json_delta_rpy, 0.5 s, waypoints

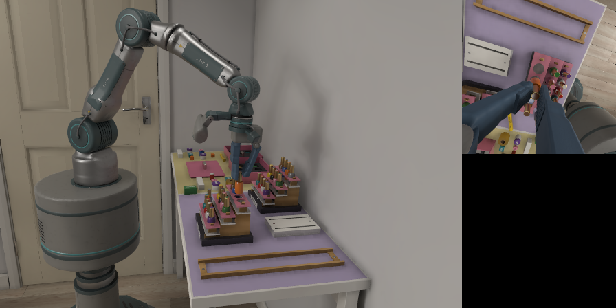R 328 -467 966, -4 1 -100, -93 37 4, 12. Base. Camera -228 -1253 1305, 54 80 -28, 83 -55 3

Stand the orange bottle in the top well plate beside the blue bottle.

{"arm": {"position": {"x": 0.1, "y": 0.2, "z": -5.3}, "rotation": {"roll": 0.2, "pitch": 0.1, "yaw": 0.0}, "grip": 0.00}, "base": {"forward": 0.0, "left": 0.2, "turn_left": 0.0}}
